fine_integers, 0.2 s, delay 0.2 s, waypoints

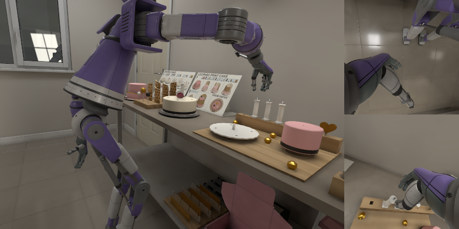R 575 -382 1011, -1 1 -100, 95 -31 -1, 38, tips 15 21 124, 24 73 125, 7 74 125, -10 41 66. L -192 225 534, -69 -60 -40, -40 -14 91, 96, tips 15 12 123, 21 -106 124, 4 -106 125, -13 -107 122. Base. Camera -303 -889 1079, 56 79 -24, 82 -57 6
57531,-38156,101146,-25381,-18343,15,3766,1471,2061,12428,2416,7291,12495,666,7361,12543,-1023,4051,6555,-19175,22475,53383,17620,-9693,-4469,9600,1510,1201,12308,2106,-10570,12422,400,-10624,12529,-1250,-10687,12155,0,0,0

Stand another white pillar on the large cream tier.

57639,-38324,99063,-25477,-18310,6,3763,1483,2075,12419,2413,7294,12492,668,7355,12547,-1032,4042,6542,-19180,22498,53462,17637,-9719,-4449,9600,1509,1200,12308,2106,-10566,12423,400,-10620,12530,-1251,-10689,12154,38,23,2
